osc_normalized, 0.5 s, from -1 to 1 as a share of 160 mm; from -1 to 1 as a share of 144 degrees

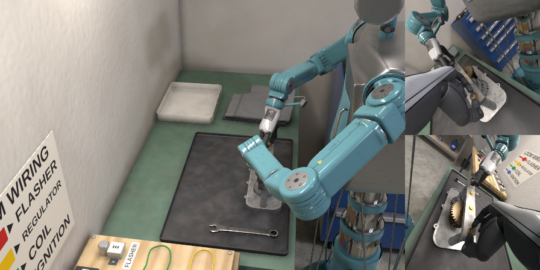R 341 -103 108, 0 -1 -100, 41 91 -1, 10, tips 18 29 106, 18 65 108, 7 43 70. L 341 106 108, 0 1 -100, 14 99 1, 10, tips 18 -29 107, 18 -64 107, 6 -44 72. Base. Camera 291 1300 1089, 17 -82 -56, -98 -18 -3

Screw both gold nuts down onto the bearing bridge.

[-0.006, 0.009, 0.001, -0.002, 0.001, 0.381, 0.79, 0.000, 0.000, 0.000, 0.000, -0.001, -0.006, -0.006, 0.001, 0.015, -0.005, 0.006, -0.006, 0.001, -0.002, 0.380, 0.79, 0.000, 0.000, 0.000, 0.000, 0.000, 0.000, 0.000, 0.000, 0.008, 0.000, 0.000, 0.000]
